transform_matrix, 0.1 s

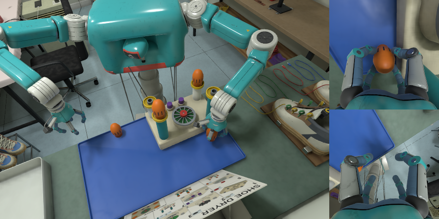R 435 -300 964, 0 0 -100, -88 -47 -1, 66, tips 0 -40 123, 40 0 123, 0 40 123, -39 0 123. L 481 272 858, -5 -8 -100, -53 -84 9, 47, tips 0 30 123, 30 0 123, 0 -30 123, -30 0 123. Base. Camera 917 101 1631, -61 -2 -80, 8 99 -9
right matrix: 0.474 -0.880 0.004 0.435 -0.880 -0.474 0.004 -0.300 -0.002 -0.006 -1.000 0.964; gripper: 0.066; thumb: 0.000 -0.040 0.123; index: 0.040 0.000 0.123; middle: 0.000 0.040 0.123; ring: -0.039 0.000 0.123
left matrix: 0.847 -0.529 -0.054 0.481 -0.532 -0.843 -0.077 0.272 -0.004 0.094 -0.996 0.858; gripper: 0.047; thumb: 0.000 0.030 0.123; index: 0.030 0.000 0.123; middle: 0.000 -0.030 0.123; ring: -0.030 0.000 0.123
base: 0.000 0.000 0.000

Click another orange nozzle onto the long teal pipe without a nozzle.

right gripper: 0.067
left matrix: 0.847 -0.529 -0.054 0.481 -0.532 -0.843 -0.077 0.272 -0.005 0.094 -0.996 0.858; gripper: 0.041; thumb: 0.000 0.028 0.123; index: 0.028 0.000 0.123; middle: 0.000 -0.029 0.123; ring: -0.027 0.000 0.123
